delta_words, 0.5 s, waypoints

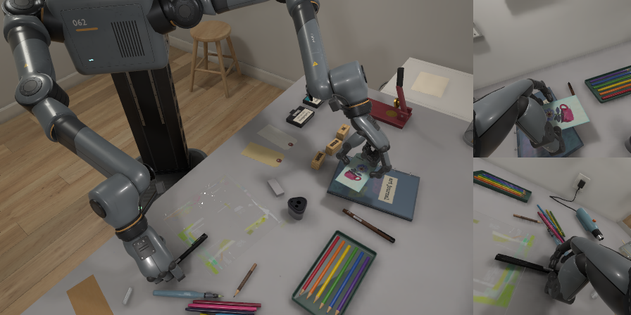R -176 695 333, 13 98 14, 50 5 -86, 0, tips 18 34 108, 25 54 109, 6 45 63, -14 43 57. L 275 609 539, -24 93 -26, -84 -7 54, 34, tips 18 -13 111, 27 -80 111, 6 -45 63, -14 -43 57. Camera 696, -3 72 70, 100 5 0

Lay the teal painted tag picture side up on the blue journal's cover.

R right 0t501504499i500495497m500500500r500500500 L right 48 down 57 away 16 ccw 5 close 15t500495499i499505499m500500500r500500500
